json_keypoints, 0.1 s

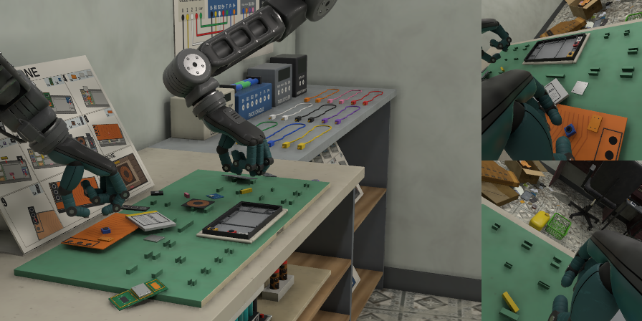R 167 -229 55, 0 -6 -100, -100 3 0, 5, tips 18 32 107, 18 62 108, 6 43 74, -10 40 66. L 313 51 43, -4 4 -100, 70 72 0, 8, tips 17 -30 106, 18 -63 108, 6 -43 74, -10 -40 66. Base. Camera -336 1023 419, 37 -90 -24, -93 -38 -1
{"right": {"points": [167.3, -222.1, 174.5, 179.5, -229.4, 54.7, 154.5, -228.8, 54.7], "thumb": [17.9, 32.4, 106.6], "index": [17.8, 61.8, 108.3], "middle": [6.3, 43.2, 74.0], "ring": [-9.9, 40.1, 65.8]}, "left": {"points": [318.4, 46.4, 162.9, 323.2, 61.2, 43.1, 303.7, 41.1, 43.0], "thumb": [17.5, -30.4, 106.5], "index": [18.0, -63.4, 107.9], "middle": [6.4, -43.2, 74.3], "ring": [-9.7, -40.3, 65.9]}, "base": [0.0, 0.0, 0.000]}

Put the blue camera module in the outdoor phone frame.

{"right": {"points": [167.5, -221.7, 174.6, 179.9, -229.0, 54.8, 154.5, -228.4, 54.8], "thumb": [17.8, 31.9, 106.3], "index": [17.6, 61.7, 108.3], "middle": [6.2, 43.4, 74.2], "ring": [-9.9, 40.2, 65.2]}, "left": {"points": [315.7, 45.3, 160.4, 320.4, 60.2, 40.6, 301.0, 39.8, 40.6], "thumb": [17.5, -30.2, 106.6], "index": [17.9, -63.5, 108.0], "middle": [6.4, -43.3, 74.5], "ring": [-9.7, -40.3, 66.0]}, "base": [0.0, -0.1, 0.000]}
